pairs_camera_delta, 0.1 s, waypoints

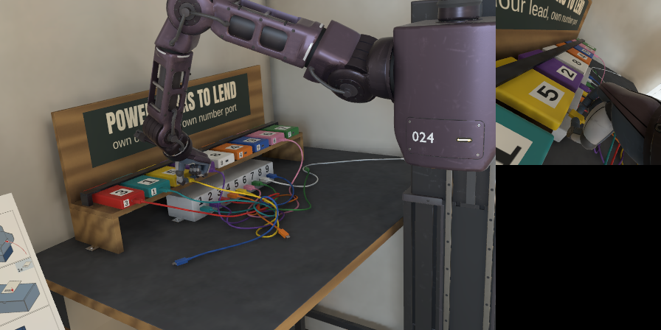R -134 42 1250, -6 87 49, 63 -34 69, 2, tips 16 28 90, 15 48 91, 5 38 52, -9 36 47, -18 35 43. Base. Camera 1322, -9 -95 -29

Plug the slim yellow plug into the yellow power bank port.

position x=-4 y=-1 z=+4 rotation rx=+0.8 ry=-0.6 rz=+1.3 grip=-2 thumb thumb_x=+3 thumb_y=+18 thumb_z=-11 index index_x=+4 index_y=-16 index_z=-11 middle middle_x=+0 middle_y=+0 middle_z=+0 ring ring_x=+0 ring_y=-1 ring_z=+1 little little_x=+1 little_y=-1 little_z=+1 | base forward=+0 left=+0 turn_left=+0.0
